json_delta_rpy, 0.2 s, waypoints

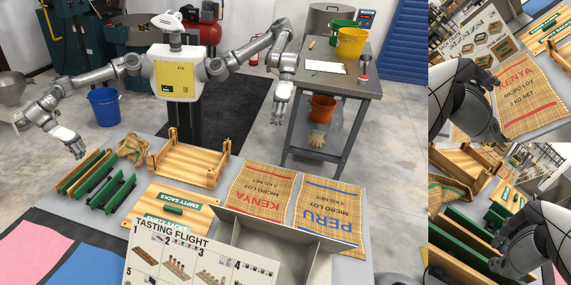R 684 -324 116, 4 14 -99, 23 96 15, 14, tips 16 35 134, 25 66 135, 6 66 136, -11 66 131. L 481 526 274, 0 -1 -100, -99 16 0, 104, tips 9 10 133, 25 -112 135, 6 -113 135, -11 -113 131. Base. Camera 1584 356 918, -80 -7 -60, -11 99 2

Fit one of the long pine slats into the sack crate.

{"right": {"position": {"x": 6.5, "y": -16.7, "z": -24.5}, "rotation": {"roll": -0.3, "pitch": 0.1, "yaw": -0.4}, "thumb": {"thumb_x": -0.5, "thumb_y": -0.2, "thumb_z": 0.0}, "index": {"index_x": 0.0, "index_y": 0.1, "index_z": 0.0}, "middle": {"middle_x": 0.0, "middle_y": -0.1, "middle_z": 0.0}}, "left": {"position": {"x": -0.2, "y": 0.3, "z": -0.6}, "rotation": {"roll": -0.2, "pitch": 0.0, "yaw": -0.1}}, "base": {"forward": 0.0, "left": -0.1, "turn_left": 0.0}}
